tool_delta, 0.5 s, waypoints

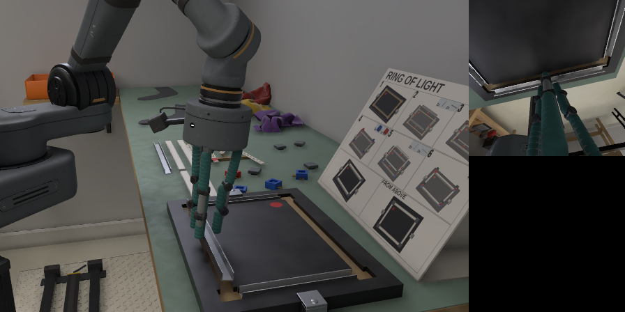R -47 327 672, -13 99 -3, 71 7 -70, 27. Base. Camera 381, 0 30 95, 100 0 0

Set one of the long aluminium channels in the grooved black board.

R501501505499500500492 B500500500
